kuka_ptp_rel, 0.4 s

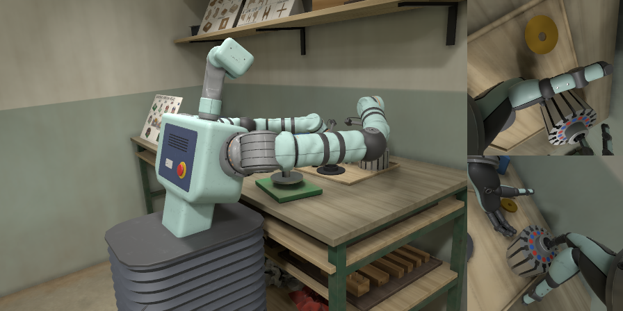R joints 92 46 -54 71 89 -80 46, 715 -130 903, 0 0 -100, 93 36 0, 81, tips 10 -14 101, 18 80 105, 4 128 86. L joints 91 32 -62 55 121 -58 156, 727 -33 873, 36 -93 -9, 3 -8 100, 56, tips 96 7 50, 18 -62 105, 3 -61 105. Torso joints 131. Base. Camera -405 -968 1286, 50 82 -27, 84 -53 -8

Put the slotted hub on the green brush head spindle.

R: PTP_REL {A1 -0.18, A2 0.33, A3 0.49, A4 -1.14, A5 0.52, A6 0.25, A7 -1.75}
R: SET_index({index_x -1.2, index_y -0.6, index_z 0.0})
L: PTP_REL {A1 0.05, A2 -0.31, A3 0.01, A4 -0.45, A5 0.04, A6 -0.06, A7 -0.16}
L: GRIP(58.7)
L: SET_middle({middle_x 2.7, middle_y -3.4, middle_z -0.9})
